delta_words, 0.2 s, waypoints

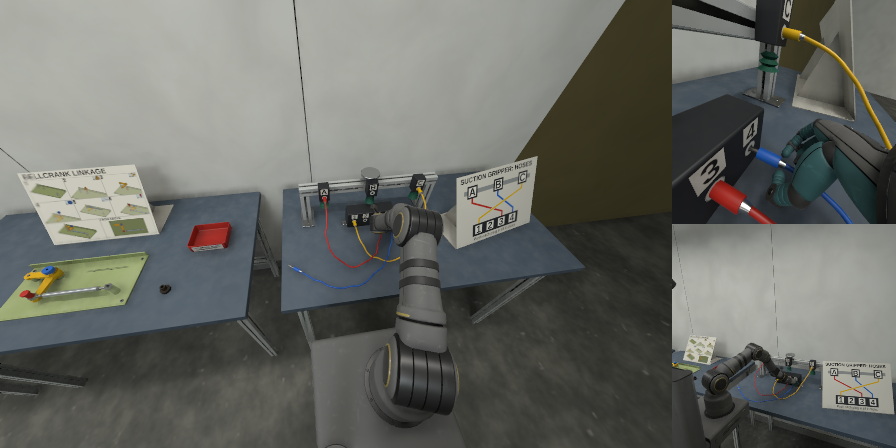R 239 751 651, -9 85 52, 99 1 15, 11, tips 12 21 90, 15 53 92, 6 37 55. Base. Head -9 49. Camera 783, 0 75 66, 100 0 0

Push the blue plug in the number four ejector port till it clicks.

R down 1 near 5 tipaway 0 close 4t502504500i500501499m500499506 B500500500
